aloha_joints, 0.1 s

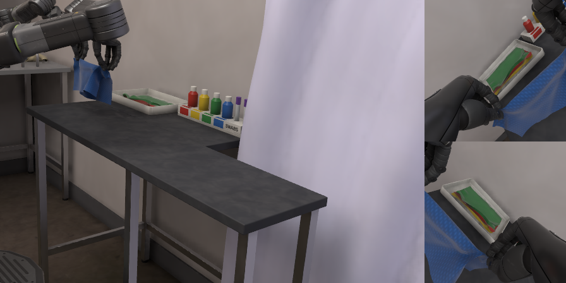R joints 123 46 -97 126 70 -75 72, 471 -120 182, 10 0 -100, 98 20 9, 0, tips 15 38 123, 21 50 125, 5 48 123, -12 47 122, -28 49 109. L joints 102 33 -70 123 62 -97 69, 463 65 190, 9 3 -100, -97 23 -8, 0, tips 17 -47 125, 21 -61 125, 3 -52 128, -13 -49 122, -27 -51 109. Torso joints 192. Base. Camera -440 -1618 445, 66 69 -28, 73 -68 7
[1.778, 0.581, -1.228, 2.143, 1.089, -1.698, 1.206, 0.00, 0.017, -0.047, 0.125, 0.021, -0.061, 0.125, 0.003, -0.052, 0.128, -0.013, -0.049, 0.122, -0.027, -0.051, 0.109, 2.154, 0.811, -1.685, 2.198, 1.222, -1.312, 1.258, 0.00, 0.015, 0.038, 0.123, 0.021, 0.050, 0.125, 0.005, 0.048, 0.123, -0.012, 0.047, 0.122, -0.028, 0.049, 0.109, 0.192, 0.000, 0.000, 0.000]

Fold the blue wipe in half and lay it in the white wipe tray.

[1.766, 0.594, -1.249, 2.146, 0.994, -1.659, 1.191, 0.00, 0.016, -0.063, 0.119, 0.020, -0.055, 0.123, 0.004, -0.043, 0.123, -0.013, -0.049, 0.122, -0.028, -0.051, 0.109, 2.137, 0.798, -1.697, 2.191, 1.120, -1.301, 1.286, 0.00, 0.017, 0.048, 0.119, 0.020, 0.041, 0.121, 0.005, 0.048, 0.123, -0.012, 0.047, 0.122, -0.028, 0.049, 0.109, 0.192, 0.000, 0.000, 0.000]
